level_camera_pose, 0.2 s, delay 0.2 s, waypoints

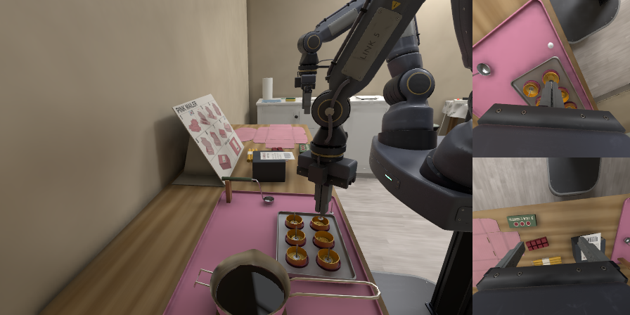R 259 145 905, 0 100 0, -20 0 -98, 110. L 181 299 464, 0 100 0, 70 0 -71, 1. Base. Camera 361, -2 35 94, 100 5 0
R565536476500600500480500402110 L545575366500600500570500429001 B500500500

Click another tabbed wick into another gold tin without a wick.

L545576366499600500570500428000
